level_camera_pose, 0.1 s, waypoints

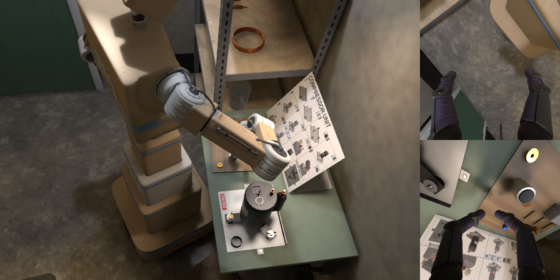R 210 1293 751, 16 98 11, -56 0 83, 17, tips 0 -17 146, 0 17 146. L -326 1539 1210, 3 100 9, -26 9 -96, 126, tips 0 74 146, 0 -73 147. Base. Camera 2181, 3 84 55, 100 -4 0
R552823438516598511444500583017t500500500i500500500 L418885553503600509474509404126t500500500i500500500 B500500500

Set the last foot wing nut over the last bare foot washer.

R552823438516598511444500583018t500499500i500501500 L418885553503600508474509404126t500501500
